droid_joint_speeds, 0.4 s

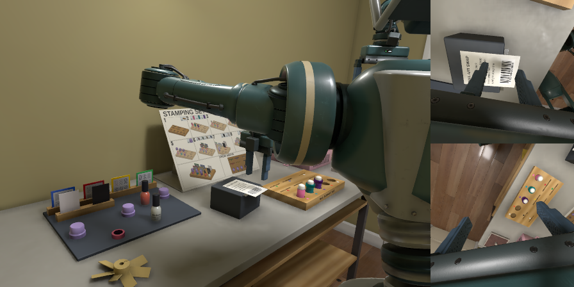R joints 132 23 -101 89 -52 97 -115, 411 -69 379, 0 0 -100, 0 100 0, 110. L joints 101 66 -106 127 -90 82 21, 360 255 122, 1 0 -100, -64 -77 -1, 46. Torso joints 370. Base. Camera -482 317 414, 97 8 -24, 9 -99 5

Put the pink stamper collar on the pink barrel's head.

[0.00, 0.00, 0.00, 0.00, 0.00, 0.00, 0.00, 0.00, 0.00, 1.14, 0.05, 0.29, -0.13, 0.20, -0.82, 0.58, 0.000, 0.000, 0.000, 0.000]
